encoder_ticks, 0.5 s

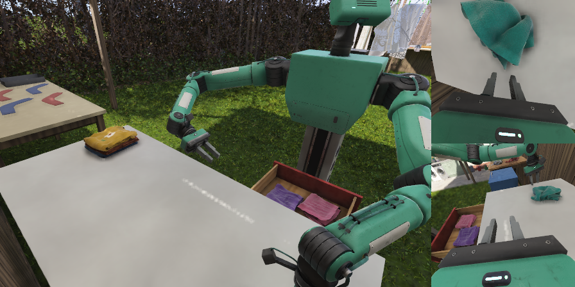R joints 65 62 -79 95 148 -55 -87, 578 -214 1013, 0 93 -36, 100 0 0, 30. L joints 67 19 -62 49 55 -78 -63, 823 220 883, 23 -1 -97, -97 -3 -23, 30. Torso joints 681. Base. Camera 1111 225 1461, -68 -55 -49, -64 77 3
2793,2750,1146,3133,3737,1422,1055,30,2809,2261,1346,2606,2676,1165,1333,30,681,0,0,2048

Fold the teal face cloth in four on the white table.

2793,2750,1146,3134,3737,1422,1055,30,2818,2185,1340,2458,2674,1208,1262,30,681,0,0,2048
